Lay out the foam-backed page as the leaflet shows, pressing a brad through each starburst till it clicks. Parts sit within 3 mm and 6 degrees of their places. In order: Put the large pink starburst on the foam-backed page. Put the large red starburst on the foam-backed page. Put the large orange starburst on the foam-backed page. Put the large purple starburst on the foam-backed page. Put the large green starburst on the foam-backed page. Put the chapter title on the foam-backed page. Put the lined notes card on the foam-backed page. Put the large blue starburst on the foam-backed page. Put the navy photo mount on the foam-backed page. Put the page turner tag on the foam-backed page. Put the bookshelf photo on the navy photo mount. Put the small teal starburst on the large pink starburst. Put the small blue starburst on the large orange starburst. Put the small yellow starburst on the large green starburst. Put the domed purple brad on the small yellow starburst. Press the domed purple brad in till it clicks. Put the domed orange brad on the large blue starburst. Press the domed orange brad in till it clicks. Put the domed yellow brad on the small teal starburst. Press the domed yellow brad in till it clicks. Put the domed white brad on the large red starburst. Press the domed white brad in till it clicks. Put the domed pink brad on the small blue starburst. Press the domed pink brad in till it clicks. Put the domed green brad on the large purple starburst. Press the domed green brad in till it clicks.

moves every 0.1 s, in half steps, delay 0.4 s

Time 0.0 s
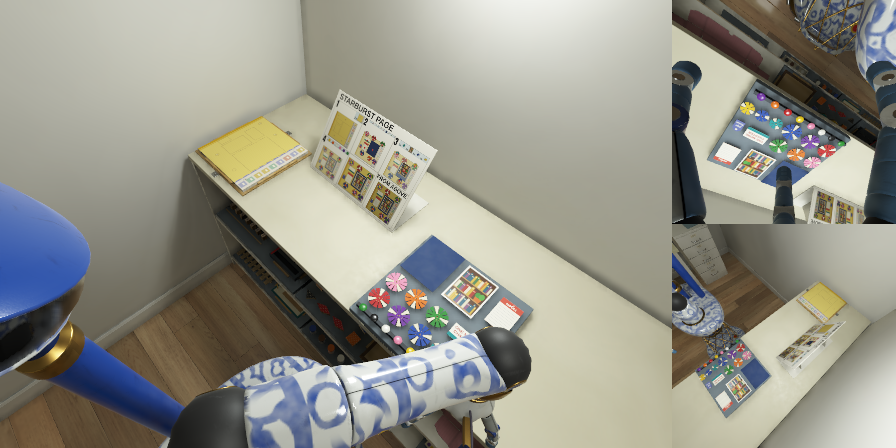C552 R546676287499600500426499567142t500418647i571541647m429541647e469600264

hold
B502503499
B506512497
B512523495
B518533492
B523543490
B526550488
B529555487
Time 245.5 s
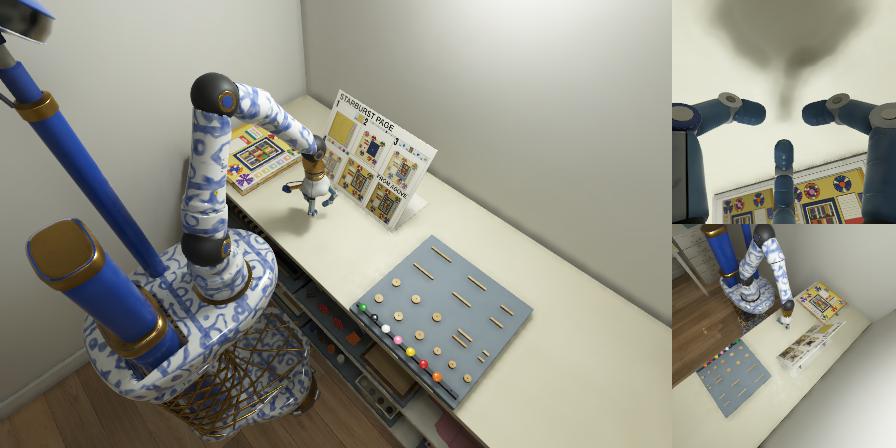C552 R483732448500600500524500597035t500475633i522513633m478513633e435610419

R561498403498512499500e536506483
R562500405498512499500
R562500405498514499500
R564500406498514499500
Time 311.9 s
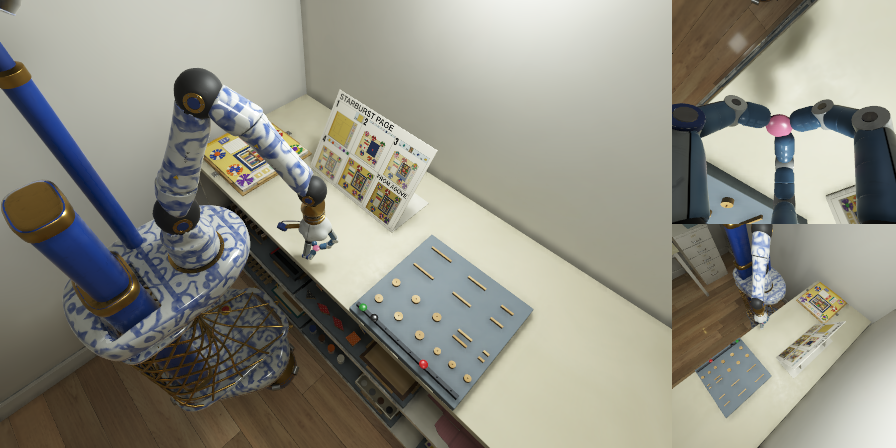C552 R481728409500600500543500590018t500479632i512507633m488508632e428606417

R445500599501488503500
R443500598501488503500
R439500597502486501500
R432498593502486501500
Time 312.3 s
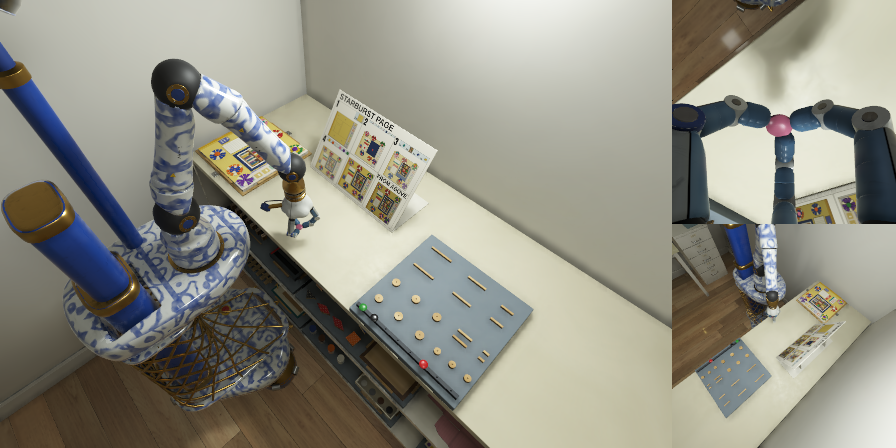C552 R468728429501600500534500594018t500479632i512507633m488508632e418603420

R426498588502486501500
R419498581502486501500
R416500578504486501500
R414500573503486503500
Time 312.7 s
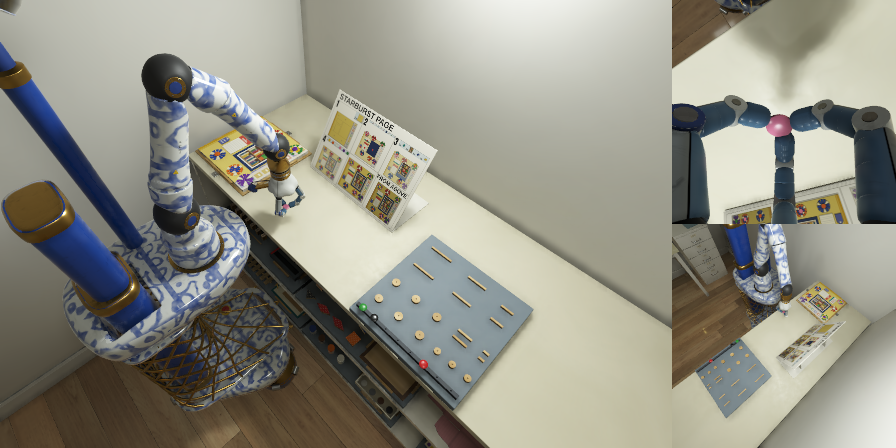C552 R455729450501600499525501597018t500479632i512507633m488508632e412603424

R414500573501486503500
R414500578501486503500
R418500581502486501500
R421500584502486501500e472514543
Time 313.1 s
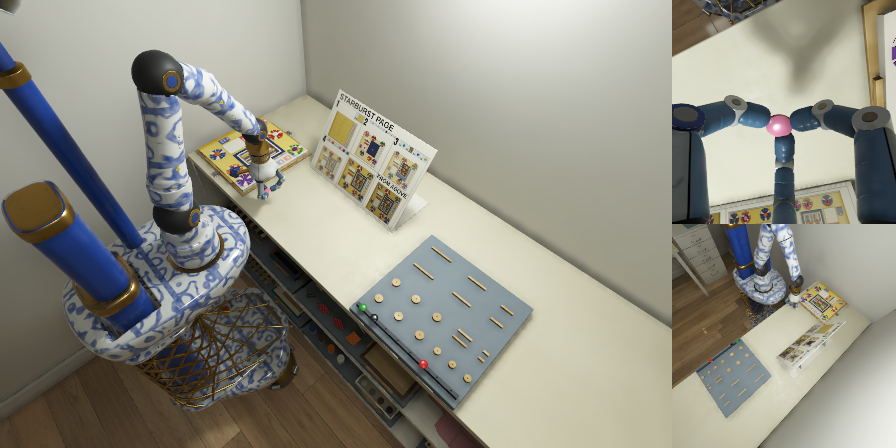C552 R438728467501600500515500599018t500479632i512507633m488508632e406602427

R424500585501488503500e470518547
R431500584501488503500
R439500576502488501500
R453500560502490501500
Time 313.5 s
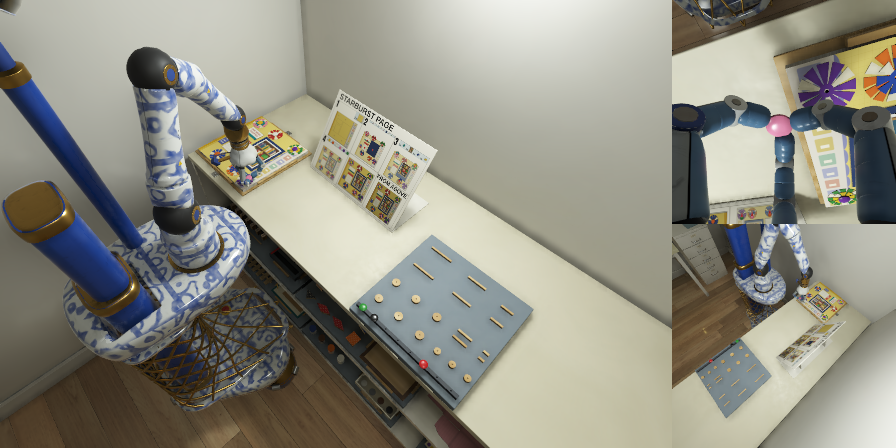C552 R420728483501600500505500600018t500479632i512507633m488508633e401604433

R468500542501494503500
R484500522
hold
hold
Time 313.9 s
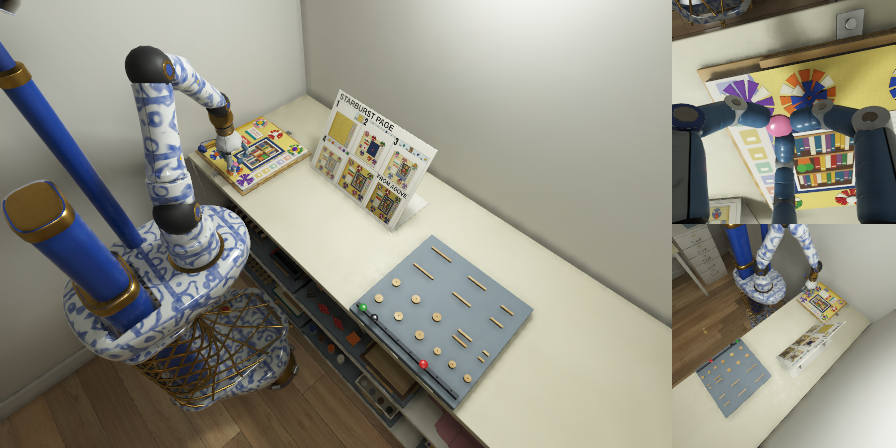C552 R407728498501600499497501600018t500479632i512507633m488508633e395608442

hold
hold
hold
hold
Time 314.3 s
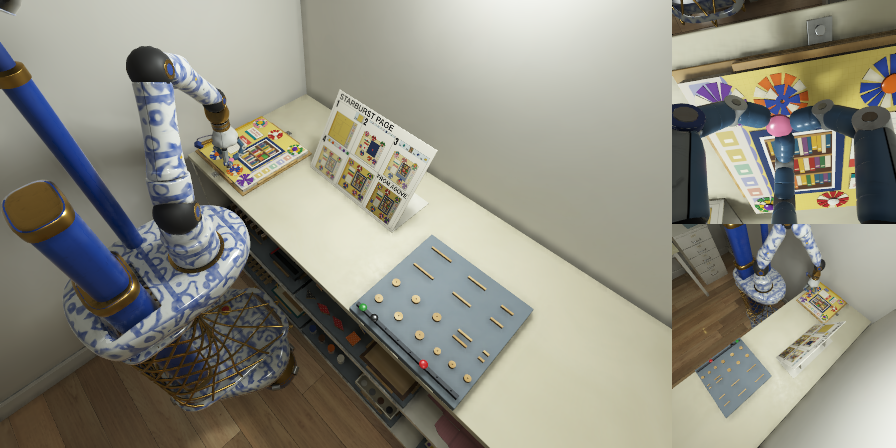C552 R403729503500600500494500600018t500479632i512507633m488508633e394610445

R502498501
Rt500502499i497499498m503499498
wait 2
R502514501
R501528503
R501532503
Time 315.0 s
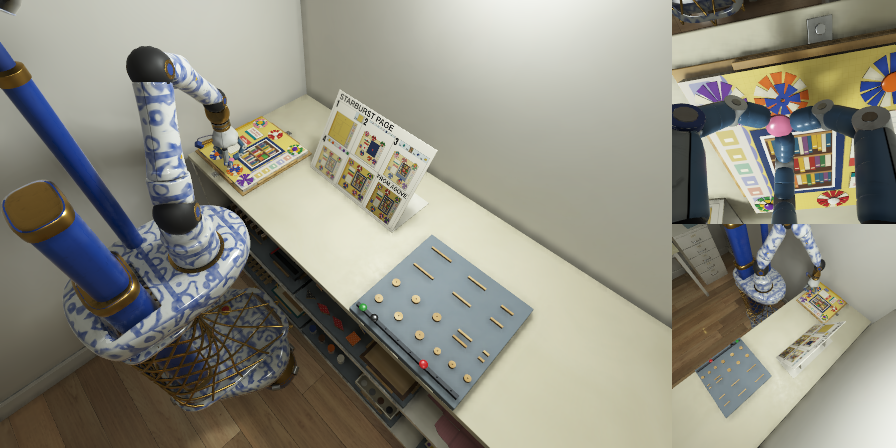C552 R403728503500600500494500600018t500479632i512508633m488508632e394610445

R500528500501500498500
R500522500
R500516500
R500510500
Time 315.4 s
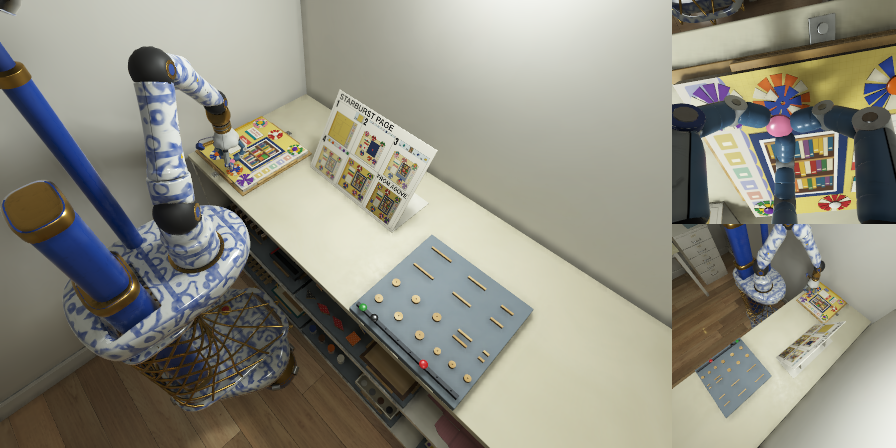C552 R403731504500600500494500600017t500479632i512508632m488508632e394611447

R500504500
hold
hold
hold
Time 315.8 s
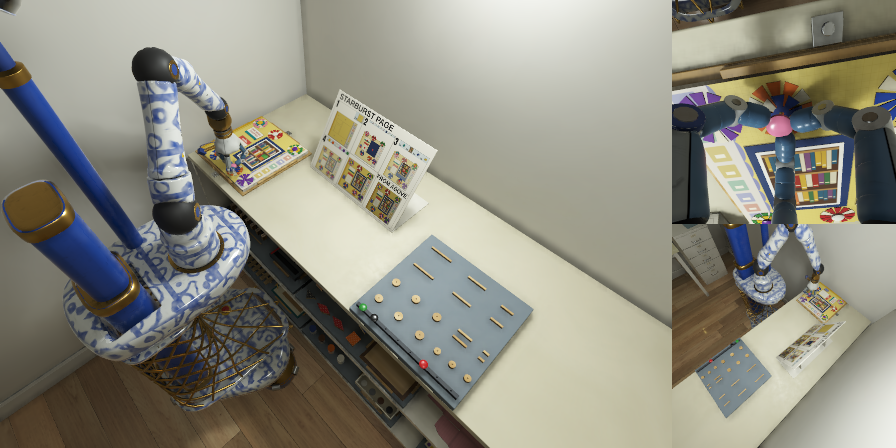C552 R403736504500600500494500600017t500479632i512508632m488508632e394613451

hold
R499500502499500502500
R499502502
R500504500
hold
R500502500
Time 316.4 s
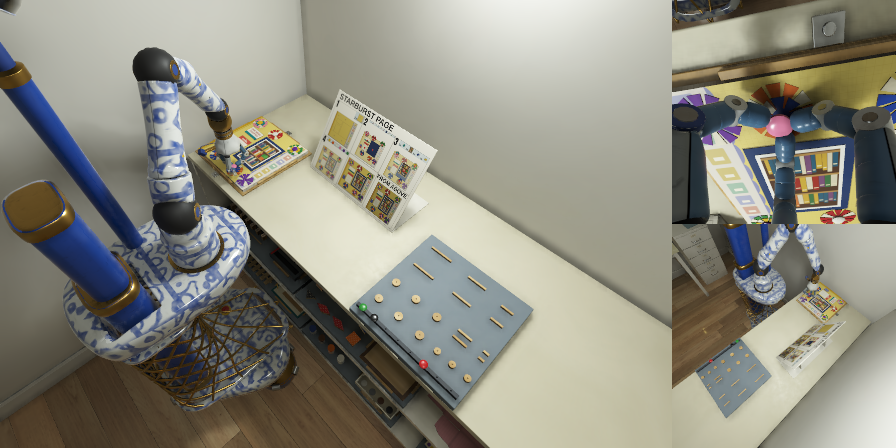C552 R403737504500600500494500600017t500479632i512508632m488508632e394613451

R500502500
R500504500
hold
R500504500
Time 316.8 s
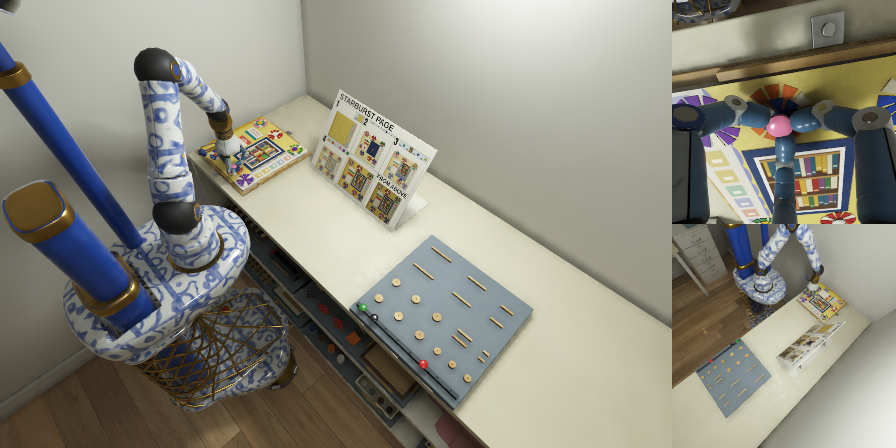C552 R403737504500600500494500600017t500479632i512508632m488508632e394614452

hold
R500502500
hold
hold
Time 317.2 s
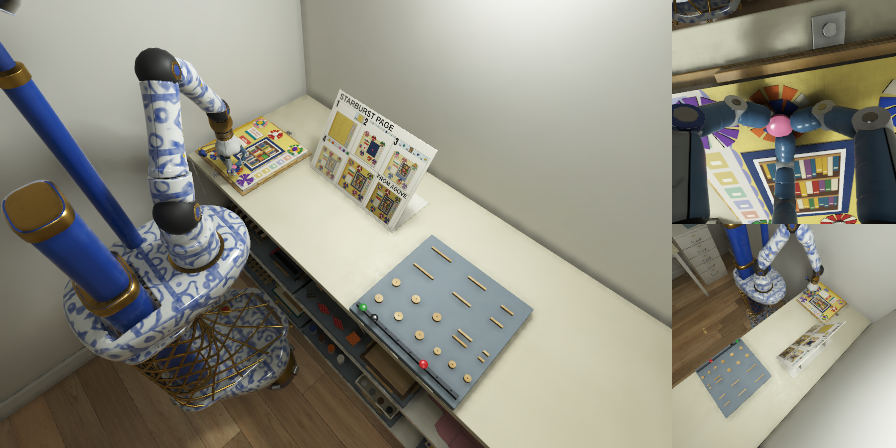C552 R403738504500600500494500600017t500479632i512508632m488508632e394614452

hold
Rt500501499i499499499m501499499
Rt500501500i499500500m501500500
Rt500499500i501500500m499500500
Rt500498500i502501500m498501500
Rt500497500m498501500
Rt500497500i503502500m497502500
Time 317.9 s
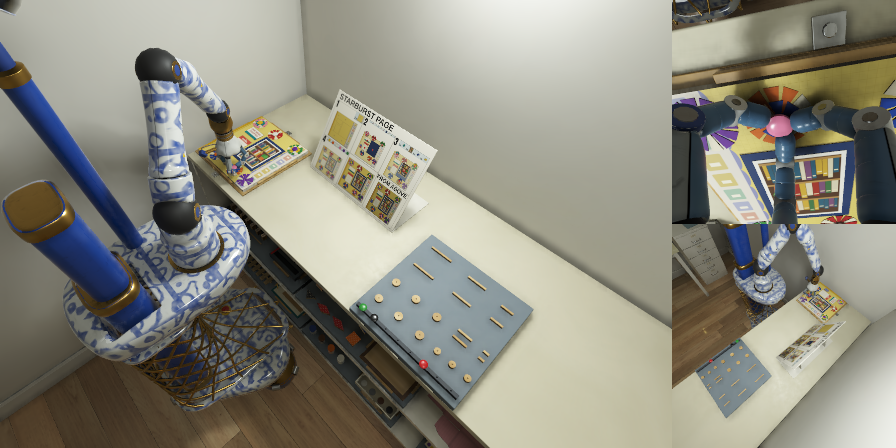C552 R403739504500600500494500600018t500479632i512508633m488508632e394614452

Rt500498500i505503500m495502500
Rt500501500i505502500
Rt500503500
hold
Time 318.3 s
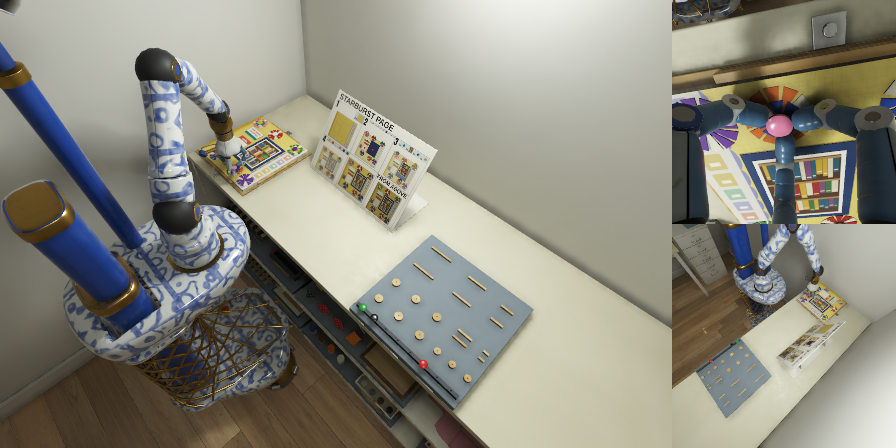C552 R403739504500600500494500600021t500477633i513509633m486509632e394614452

R500496500
R500486500
R501484496t500506500i496497500m504497500
R503490492
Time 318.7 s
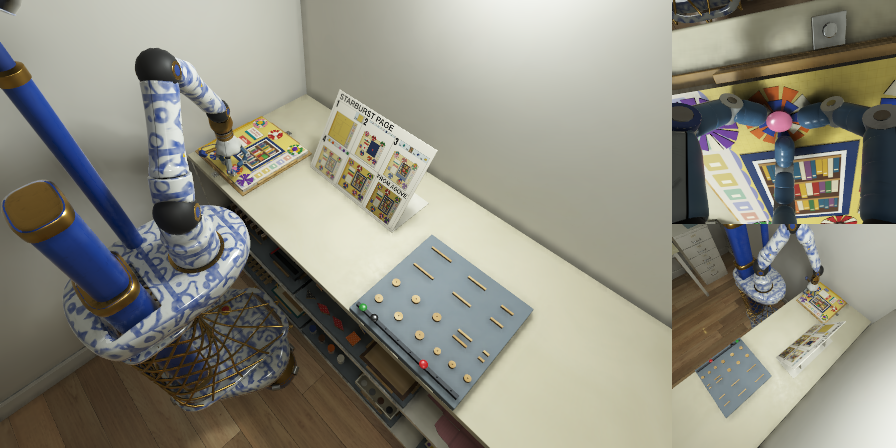C552 R403739504500600500494500600028t500476633i518511633m482511632e394614452

R501498492i496497500m504497500
Rt500504500i495497500m504497500
R501502498t500503500i495498500m504498500
R500506500t500504500i495498500m504498500
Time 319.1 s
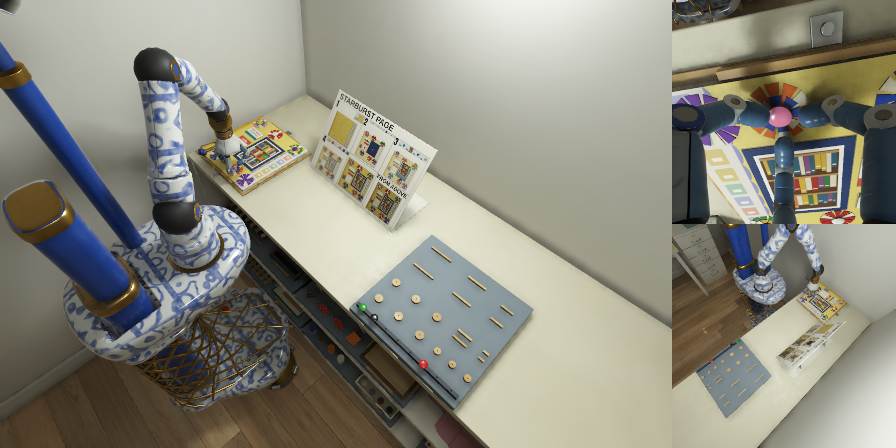C552 R403737504500600500494500600026t500479633i518511633m482511633e394613451

R500510500t500504500i495497500m505498500
R500512500t500504500i495497500m504498500
R501512498t500505500i496497500m504497500
R501516498i495497500m505497500
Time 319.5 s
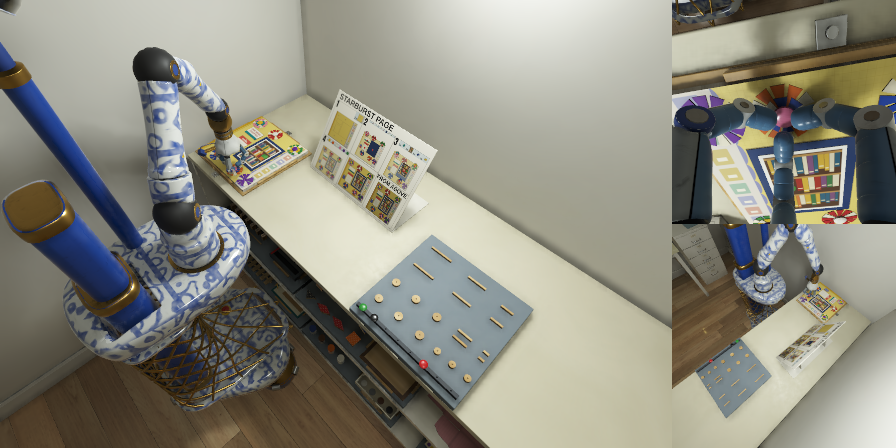C552 R403737503500600500494500600014t500485633i513507633m487507633e394613450

R501518498t500505500
Rm505497499
Rt500505499m506497499
Rt500506499i494496499
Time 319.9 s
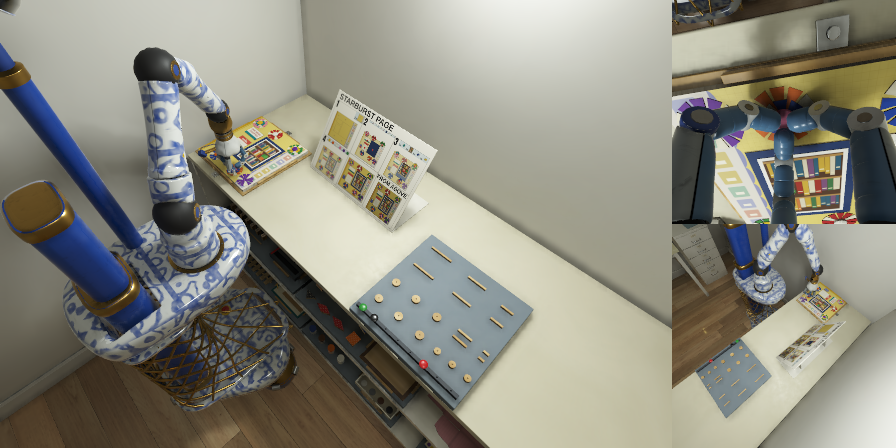C552 R403738503500600500494500600008t500488633i510506633m489506633e395613451

hold
R502516501i498498499m506496499
R502512501
R502504501
R499492496t500501498i494498497m505498497
R504482489t500502498i494497497
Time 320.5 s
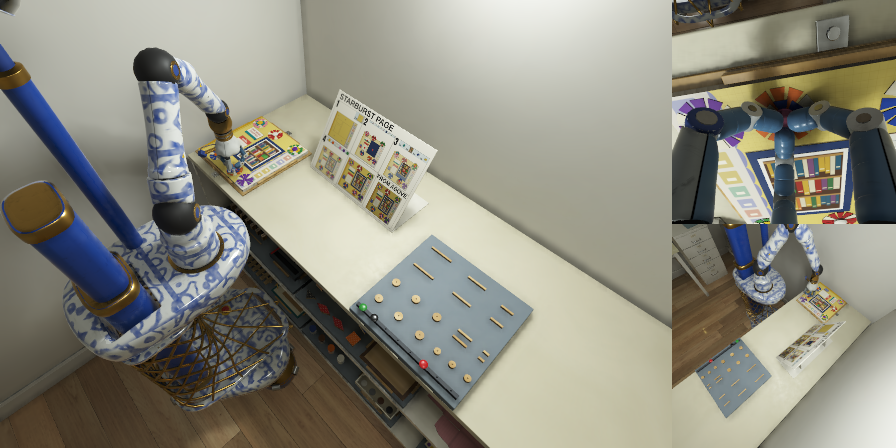C552 R403737503500600500494500600006t500490634i510507634m490506634e395613451

R516474480500502500500
R533478461500508500500t500500499i497499498m502499498
R552488438500512500500t500492501i504503499m495503499
R565496421500514500500t500485501i512507500m488507500
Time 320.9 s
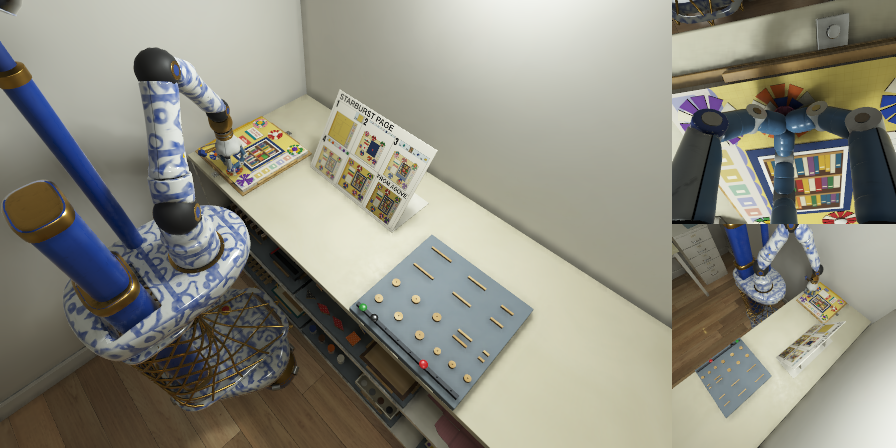C552 R403737503500600500494500600000t500494633i508505633m493504634e395613451

R569498416498514499500t500484502i514508501m486508500
R572498418498516499500t500487501i511506501
R575498423498516499500t500493499
R580498425498516499500t500497499
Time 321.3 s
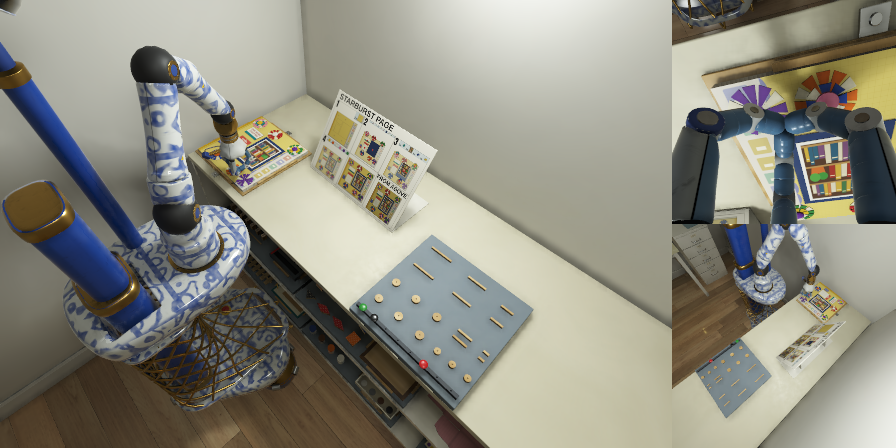C552 R412733493499600500500500600005t500490633i509505632m491505632e397609443

R582498427499516497500
R583498430499516497500
R585498431498514499500
R585498429498514499500e526500488
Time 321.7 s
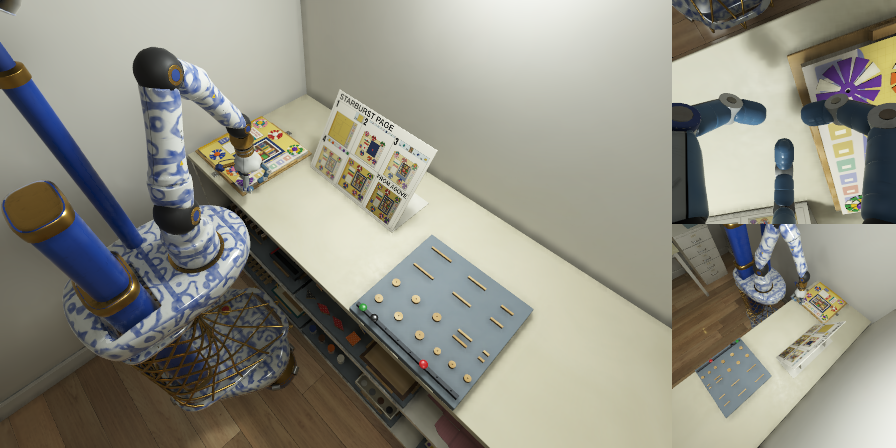C552 R427733476499600500512500599034t500475633i521512633m479512633e403605434

R578498424498516499500
R572498420498516499500
R567500414498516499500
R563500408499516497500
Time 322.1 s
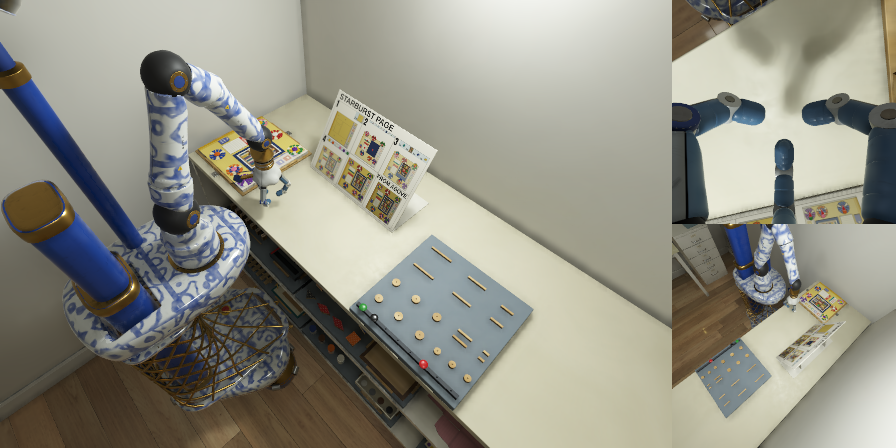C552 R445732461499600501523500597035t500474633i522513633m478513633e409604429

R557498406499516497500
R552498404498514499500
R550498403496514499500
R552500402496516499500
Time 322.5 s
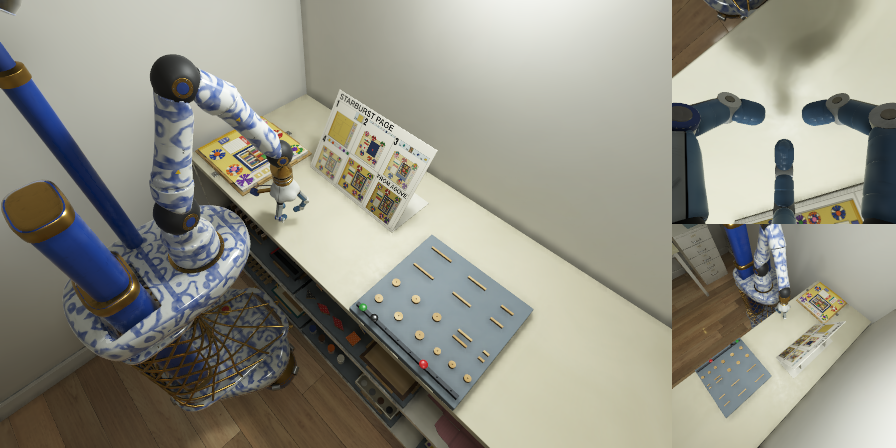C552 R460732443499600501534500594035t500474633i522513633m478513633e415604425

R556500405498516499500
R561500409498516499500
R564498412498516499500
R565498413498514499500e552522491
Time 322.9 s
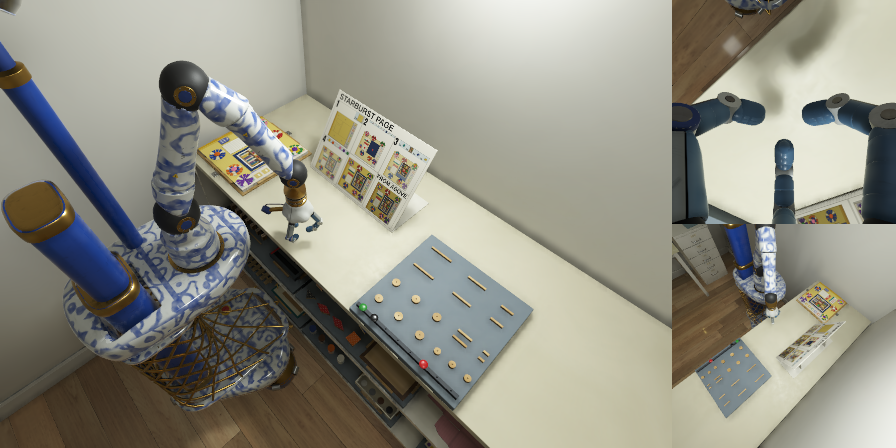C552 R471732422500600500544500590035t500474633i522513633m478513633e421604420

R567498414498514499500
R569500416498516499500
R569500416499516497500
R572500413499516497500
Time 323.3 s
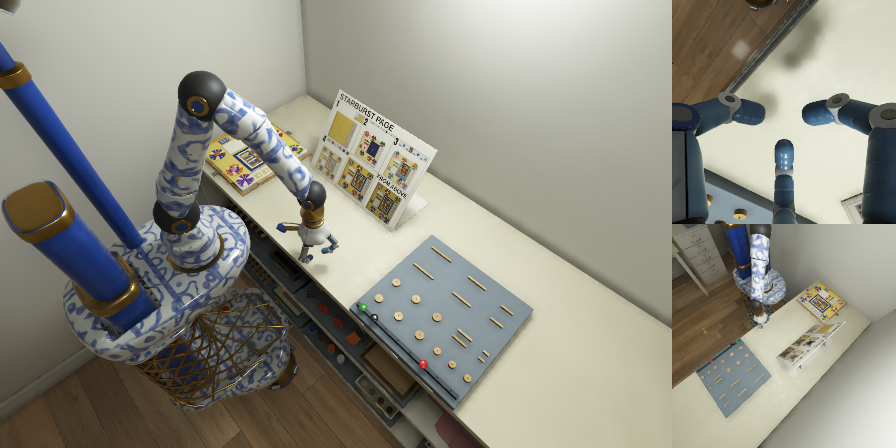C552 R482731405499600500553500585035t500474633i522513633m478513633e430607415

R570498413499516497500
R566498418501516498500
R559500426501514498500
R550500439498512499500
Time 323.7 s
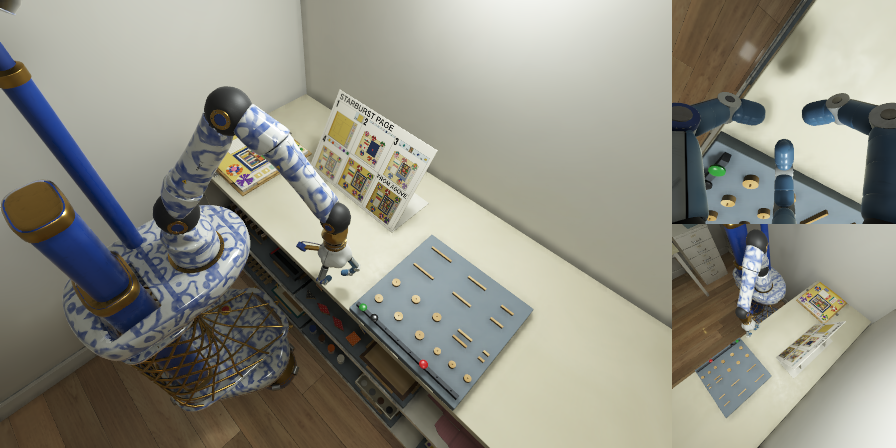C552 R498731385499600500563500578035t500474633i522513633m478513633e442613412

R538500454498508499500
R523498472499504497500
R510498489
hold
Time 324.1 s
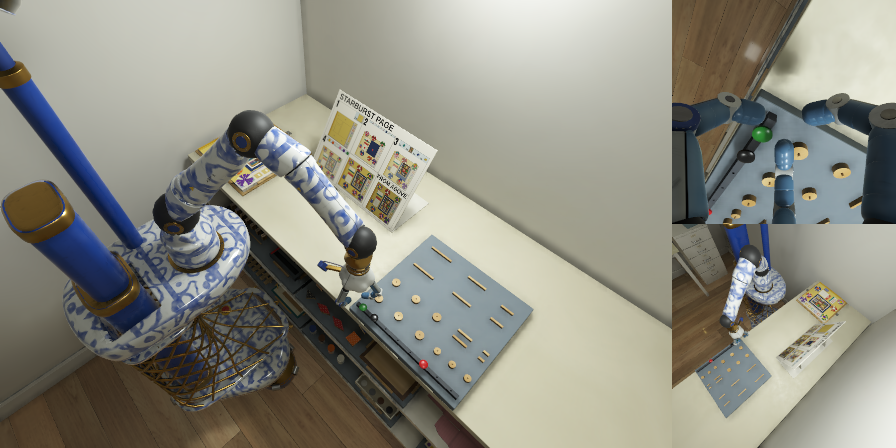C552 R511731368499600500571500571035t500474633i522513633m478513633e454622404

hold
hold
hold
R502516501500502500500
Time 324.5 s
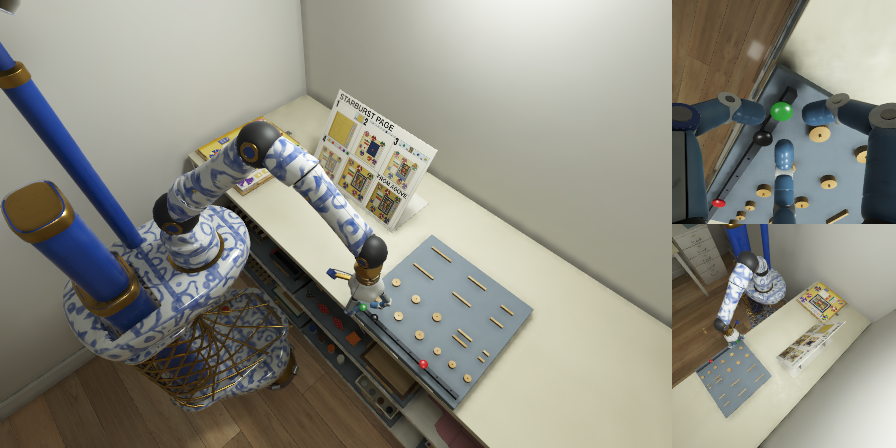C552 R516730363500600500573500569035t500474633i522513633m478513633e457626401

R503530499
R503530499
R502522501
R499512502
R500504500
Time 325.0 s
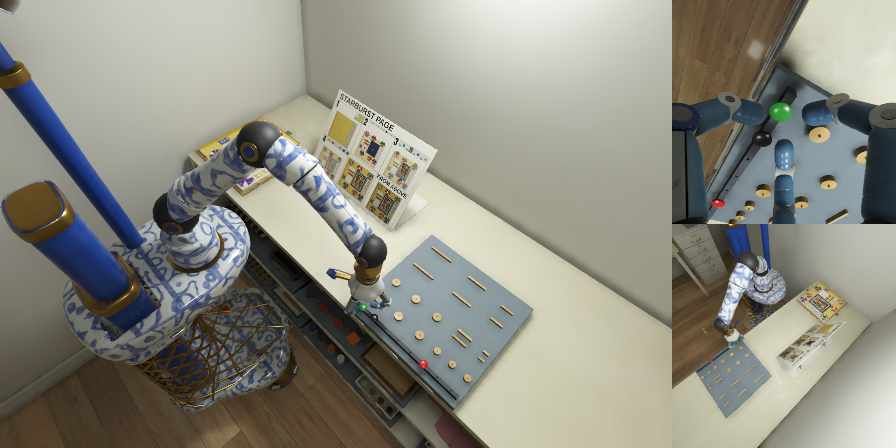C552 R516732363500600500573500568035t500474633i522513633m478513633e458626401

R500500500
Rt500505500i497498500m502498500
Rt500507500i495497500m504497500
hold
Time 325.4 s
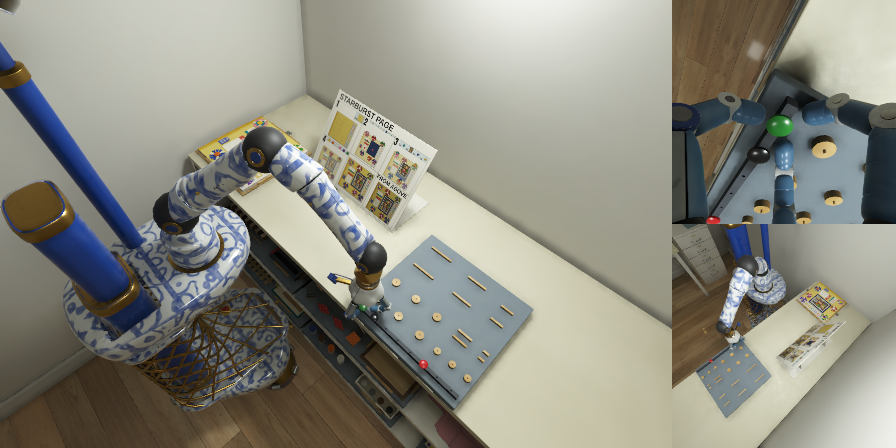C552 R516737363500600500573500568035t500474633i522513633m478513633e460629400

Rt500504500i495497500m505498500
Rt500498500i495497500m505498500
Rt500498499i495497500m505498500
Rt500498499i495497500m504497500
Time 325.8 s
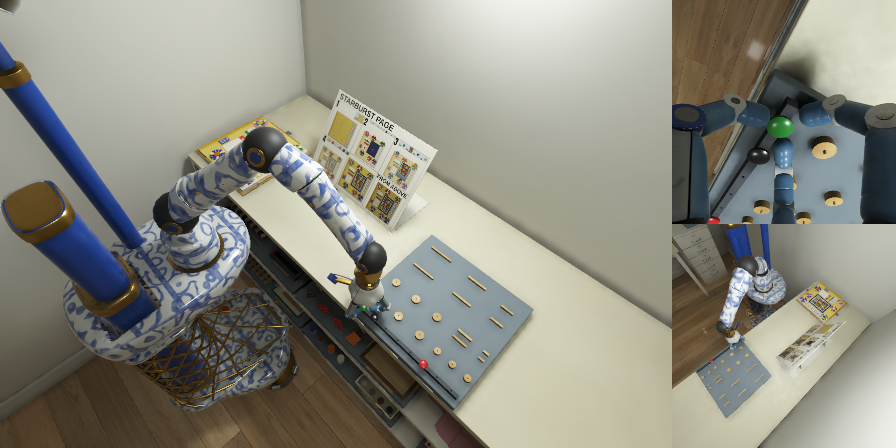C552 R516737363500600500573500568030t500478633i520511633m480511633e460629400

Ri495497500m504497500
Ri495497499m500499500
Rt500503499i497498497m503499498
hold
